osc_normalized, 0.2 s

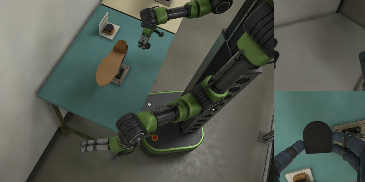R 273 -218 180, 10 12 -99, 57 81 16, 41, tips 0 -32 145, 12 27 146, -12 27 146. L 554 388 338, 67 1 -74, -72 22 -65, 126, tips 0 75 145, 12 -74 147, -12 -74 147. Base. Camera 550 600 1293, -16 -43 -89, -99 13 11

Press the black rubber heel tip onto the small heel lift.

[0.162, 0.035, 0.275, 0.034, 0.022, 0.525, 0.57, 0.000, 0.000, 0.000, 0.000, 0.000, 0.000, 0.000, 0.000, 0.000, 0.000, 0.000, 0.000, 0.000, 0.000, 0.000, -1.00, 0.000, 0.000, 0.000, 0.000, 0.000, 0.000, 0.000, 0.000, 0.000, 0.000, 0.000, 0.000]
